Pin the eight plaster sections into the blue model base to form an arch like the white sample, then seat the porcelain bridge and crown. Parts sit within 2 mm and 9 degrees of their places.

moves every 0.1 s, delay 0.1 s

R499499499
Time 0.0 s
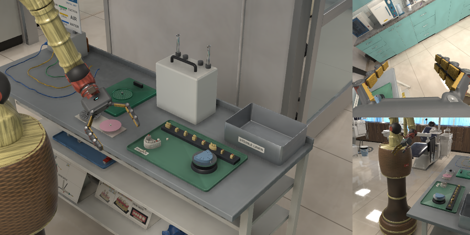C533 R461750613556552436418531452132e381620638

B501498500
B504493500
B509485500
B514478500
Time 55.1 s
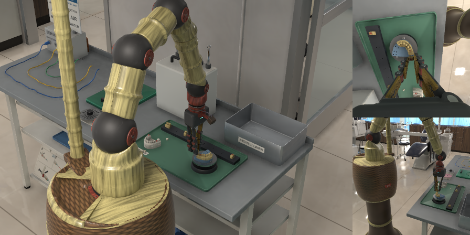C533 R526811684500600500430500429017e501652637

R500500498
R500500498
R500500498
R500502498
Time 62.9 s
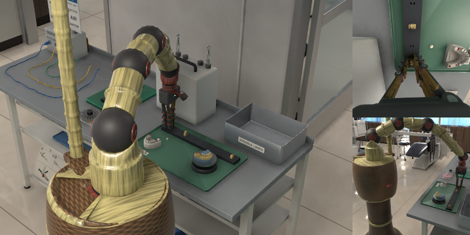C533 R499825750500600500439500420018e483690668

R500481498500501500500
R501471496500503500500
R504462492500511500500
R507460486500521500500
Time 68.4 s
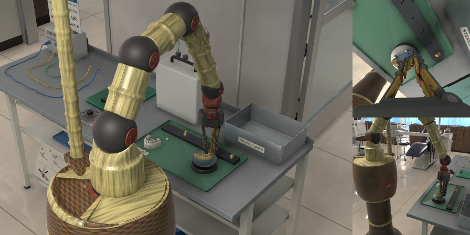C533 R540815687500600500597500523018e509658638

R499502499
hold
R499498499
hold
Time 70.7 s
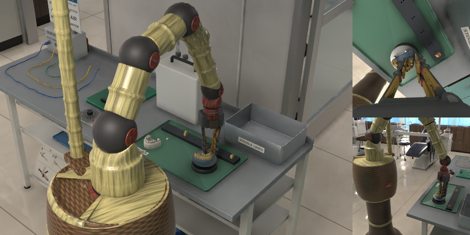C533 R540816687500600500597500523024e509659638

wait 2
R499495499
R499491499500500500508
R500485499
R500481498500499500500
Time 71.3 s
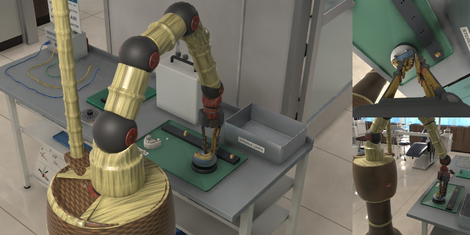C533 R540814687500600500597500523024e509658638

R502482499500493500500
R503488500500485500500
R507494501500471501500
R510497501500459501500
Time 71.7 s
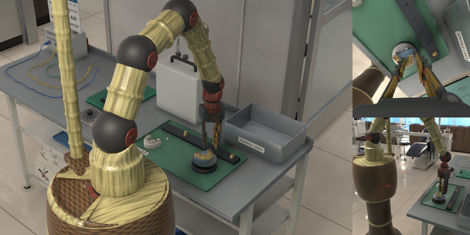C533 R541808687500600500594500534032e508654635

R512499501501450500500
R512499501501446500500
R512498500500444500500
R512498501500444500500
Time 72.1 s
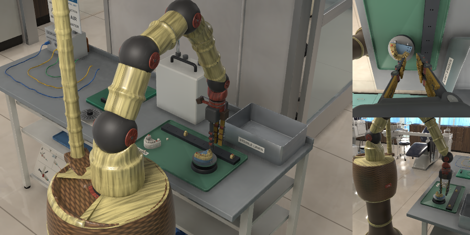C533 R546808688500600501551500586032e510655635

R513498502501444500500
R513498501500444500500
R513498501500444500500
R513498502500444500500
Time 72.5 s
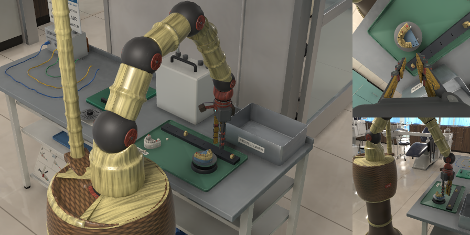C533 R552808689500600500472500596032e513657635

R512498501501444500500
R512498501501444500500
R512498501500444500500
R513499501500444500500
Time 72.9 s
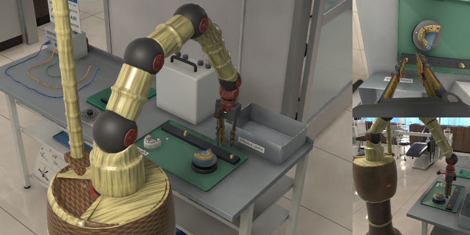C533 R557808691500600500410500544032e516659635

R513500501501445500500
R512502501501447500500
R510508501501453500500
R508516500500460500500
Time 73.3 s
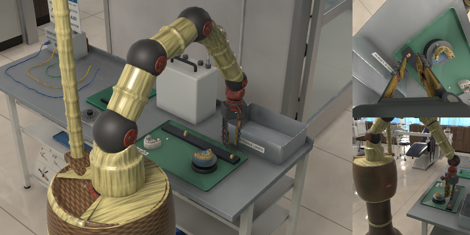C533 R563809692500600500406500466032e519662636

R506521499500469500500
R505518500501479500500
R502511499501488499500
R500504498501494499500
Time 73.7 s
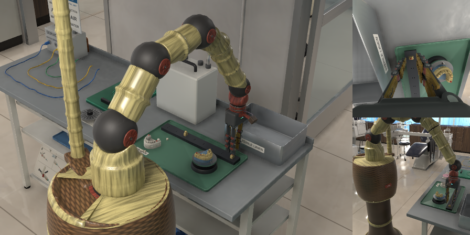C533 R566817692499600500432499427032e522669638

R499500498
R499499498500500500500
hold
hold
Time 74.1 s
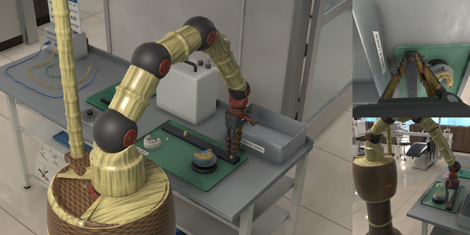C533 R566819692500600500436500423032e522670638

R500498499
hold
hold
R499500498
